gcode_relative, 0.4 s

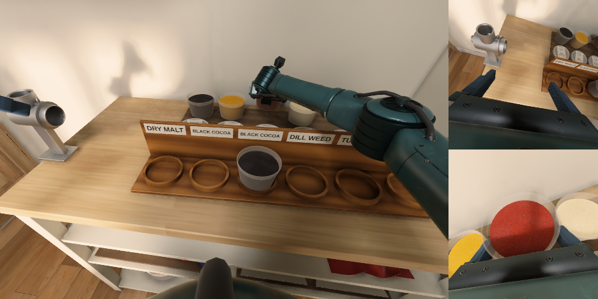R 781 -195 918, 75 -27 -61, -34 -94 1, 101. L 419 381 1090, 70 -10 -71, -14 -99 0, 110. Base. Head -2 41. Camera 114 -3 1251, 75 -3 -66, -4 -100 0

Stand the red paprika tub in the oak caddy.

T1 G91 G1 X-0.1 Y-0.1 Z43.8 A0.0 B0.0 C0.0 S90.0
